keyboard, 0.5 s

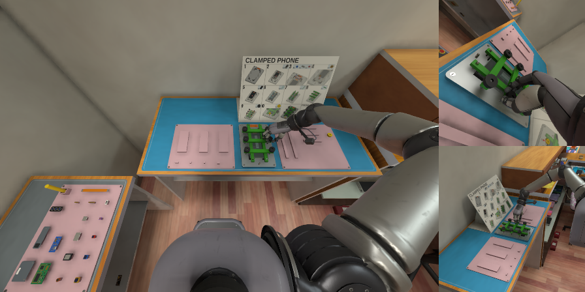R 234 550 362, 0 100 0, -99 0 17, 13, tips 16 32 103, 20 52 105, 7 62 105, -9 34 51. Base. Head 0 59. Camera 602, 0 86 52, 100 0 0

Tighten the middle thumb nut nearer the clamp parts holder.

> f1 w2 q28 z14 thumb -1 4 0 index 0 -2 -1 middle -1 3 0 ring 0 -2 3
